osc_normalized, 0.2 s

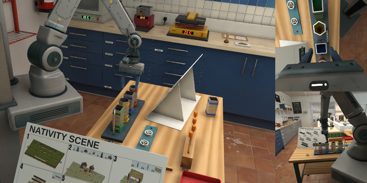R 411 -131 162, -10 -9 -99, -64 77 0, 58. Base. Camera -248 -1070 714, 54 71 -45, 82 -57 8

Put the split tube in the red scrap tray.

[0.001, 0.002, -0.102, 0.000, 0.000, 0.000, -0.05, 0.000, 0.000, 0.000]
